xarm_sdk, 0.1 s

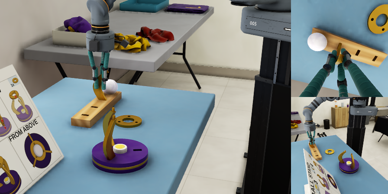R 430 -474 86, 0 -1 -100, -3 100 -1, 16. Camera 1404 788 614, -65 -68 -34, -73 69 2
arm.set_servo_cartesian([430.4, -473.9, 86.1, -179.3, 0.0, -178.0])
arm.set_gripper_position(109)

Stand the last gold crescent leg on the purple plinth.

arm.set_servo_cartesian([430.4, -473.9, 93.1, -179.3, 0.0, -177.9])
arm.set_gripper_position(5)
